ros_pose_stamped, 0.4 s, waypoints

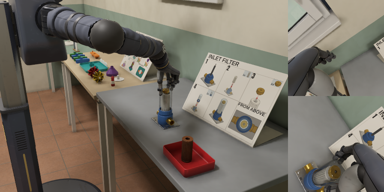R 466 -339 156, -1 0 -100, 90 43 -1, 59, tips 15 10 124, 24 84 126, 6 83 125, -10 40 66, -22 39 60. L 554 -93 595, 0 0 -100, -100 0 0, 96, tips 15 12 123, 21 -106 124, 4 -106 125, -13 -107 122, -28 -104 102. Camera -172 -1296 595, 45 81 -38, 87 -49 -1
right_pose: {position: {x: 0.4655, y: -0.3394, z: 0.1558}, orientation: {x: -0.534, y: -0.845, z: 0.003, w: 0.001}}
right_gripper: {position: 0.0585}
right_thumb: {thumb_x: 0.0154, thumb_y: 0.0100, thumb_z: 0.1244}
right_index: {index_x: 0.0240, index_y: 0.0838, index_z: 0.1256}
right_middle: {middle_x: 0.0062, middle_y: 0.0832, middle_z: 0.1252}
right_ring: {ring_x: -0.0097, ring_y: 0.0401, ring_z: 0.0657}
right_little: {little_x: -0.0217, little_y: 0.0392, little_z: 0.0595}
left_pose: {position: {x: 0.5541, y: -0.0934, z: 0.5953}, orientation: {x: 0.707, y: -0.707, z: 0.000, w: 0.000}}
left_gripper: {position: 0.0960}
left_thumb: {thumb_x: 0.0150, thumb_y: 0.0120, thumb_z: 0.1231}
left_index: {index_x: 0.0211, index_y: -0.1057, index_z: 0.1242}
left_middle: {middle_x: 0.0040, middle_y: -0.1062, middle_z: 0.1253}
left_ring: {ring_x: -0.0126, ring_y: -0.1069, ring_z: 0.1215}
left_little: {little_x: -0.0282, little_y: -0.1044, little_z: 0.1022}

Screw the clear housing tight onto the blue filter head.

right_pose: {position: {x: 0.4659, y: -0.3405, z: 0.1559}, orientation: {x: -0.291, y: -0.957, z: 0.002, w: 0.000}}
right_thumb: {thumb_x: 0.0155, thumb_y: 0.0094, thumb_z: 0.1244}
right_index: {index_x: 0.0240, index_y: 0.0837, index_z: 0.1256}
right_middle: {middle_x: 0.0062, middle_y: 0.0833, middle_z: 0.1252}
right_ring: {ring_x: -0.0098, ring_y: 0.0400, ring_z: 0.0654}
right_little: {little_x: -0.0216, little_y: 0.0397, little_z: 0.0593}
left_pose: {position: {x: 0.5540, y: -0.0934, z: 0.5953}, orientation: {x: 0.707, y: -0.707, z: 0.000, w: 0.000}}
